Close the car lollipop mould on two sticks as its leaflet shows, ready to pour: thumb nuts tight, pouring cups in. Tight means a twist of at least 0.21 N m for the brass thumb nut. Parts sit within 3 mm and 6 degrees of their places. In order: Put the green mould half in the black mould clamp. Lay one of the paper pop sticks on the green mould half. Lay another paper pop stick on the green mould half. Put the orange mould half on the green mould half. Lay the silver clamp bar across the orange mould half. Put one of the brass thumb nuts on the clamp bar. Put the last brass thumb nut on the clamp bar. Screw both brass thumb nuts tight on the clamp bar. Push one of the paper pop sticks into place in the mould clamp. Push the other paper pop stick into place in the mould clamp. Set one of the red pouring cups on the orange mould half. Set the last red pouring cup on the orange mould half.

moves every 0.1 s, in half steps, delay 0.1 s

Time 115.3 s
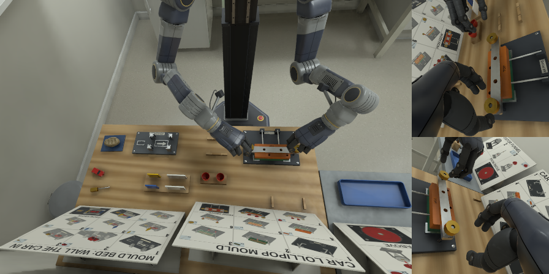C560 R507679335524596484579471446042t515518624i524575625m506575625r490540566l479539560e436661419 L560679337501600497594500535043t516482624i523425625m506425625r490459565l478461559e576665409

hold
hold
hold
Lt504498501i501496501m500499500
Lt527485499i502479499m500487503r500501505l500500501
Lt548463486i502458492m500462501r498491535l499500513
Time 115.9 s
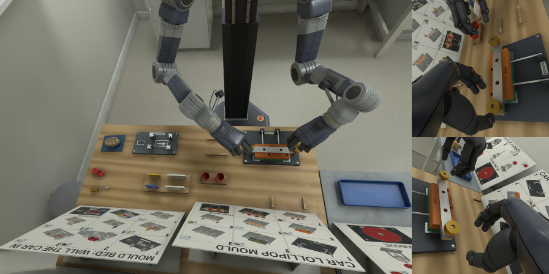C560 R507679335524596484579471446042t515518624i524575625m506575625r490540566l479539560e436661419 L560678337501600497594500535045t524479625i524417626m506421626r490460567l479461560e577665409

Lt547444469i502443475m499441490r493449554l492478540
Lt520436457i501456474m498446481r493405530l483435536
Lt493449463i501477482m498463477r495412499l480422511
Lt485471479i500493492l488445488
Lt490491495i499502502m499494494l497480488
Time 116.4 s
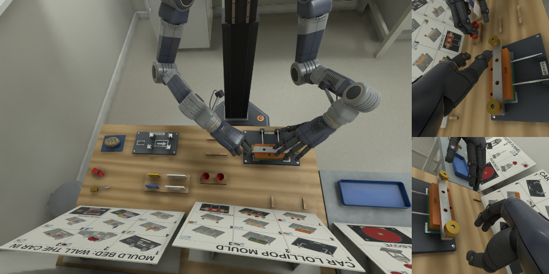C560 R507679335524596484579471446042t515518624i524575625m506575625r490540566l479539560e436661419 L560678337501600497594500535033t565403578i527358599m505352608r483367609l460392598e577665409

Lt497506506i493523519m499520514r500507504l500497498
Lt494521513i491556529m499568520r502549516l502517510
Lt483535511i492580521m501598488r506588493l511559508
Lt471543501i498570506m502577457r506580460l516574478
Lt472535494i501539497m502536453r503544448l513553458
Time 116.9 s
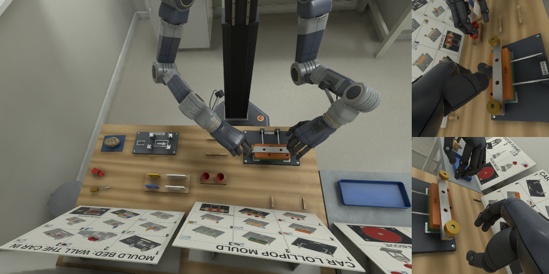C560 R507679335524596484579471446042t515518624i524575625m506575625r490540566l479539560e436661419 L560678337501600497594500535000t546424589i516427629m505438612r489436611l467426603e577665409

Lt480523493i501513497m501508475
Lt492510496i500503499l503502485
Li500504499r500500497l501500496
Rt505502500i500504500m500501501 Lt499501498i500501500
Rt529517498i501520499m501512502r500499505l500500501 Lr500500499
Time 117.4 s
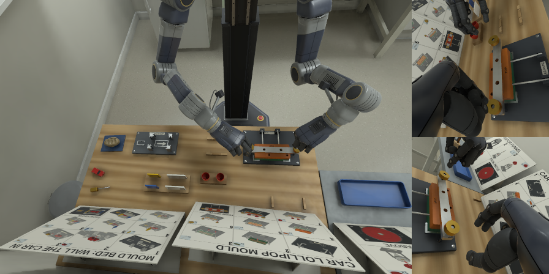C560 R507679335524596484579471446042t516518624i524576625m506575625r490540566l479539560e436661419 L560678337501600497594500535000t523456582i517452625m506456575r490460567l477461560e577665409

Rt549538486i502541492m500534503r498509535l500500513 Lt499500498
Rt546556469i503555478m499563487r493551553l493523540 Lt499500499
Rt518563457i502544475m498560477r492596529l481565536 Lt499500499
Rt491551462i500522484m498534481r495587499l479576512
Rt485529478i500509491r499548482l488556488
